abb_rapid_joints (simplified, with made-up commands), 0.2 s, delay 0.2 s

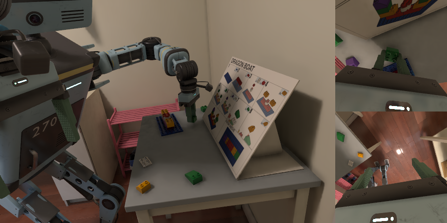R joints 13 133 35 112 129 -81 40, 443 -303 282, 0 0 -100, 0 -100 0, 110. L joints 135 58 -113 108 -89 75 37, 501 315 41, -1 0 -100, -20 -98 0, 30. Torso joints 289. Base. Camera 709 -466 423, -35 86 -39, 94 31 -15
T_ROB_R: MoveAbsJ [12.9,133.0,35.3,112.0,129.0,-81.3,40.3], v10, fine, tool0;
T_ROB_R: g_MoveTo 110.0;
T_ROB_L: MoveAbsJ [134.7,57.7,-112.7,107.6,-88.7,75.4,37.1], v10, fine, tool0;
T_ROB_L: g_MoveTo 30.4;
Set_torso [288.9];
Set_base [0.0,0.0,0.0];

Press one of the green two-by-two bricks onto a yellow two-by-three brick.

T_ROB_R: MoveAbsJ [13.0,133.0,35.3,111.9,129.1,-81.4,40.2], v20, fine, tool0;
T_ROB_L: MoveAbsJ [141.3,60.4,-111.4,119.9,-85.8,80.7,15.4], v300, fine, tool0;
T_ROB_L: g_MoveTo 16.5;
Set_torso [287.9];
Set_base [-0.1,0.0,0.0];
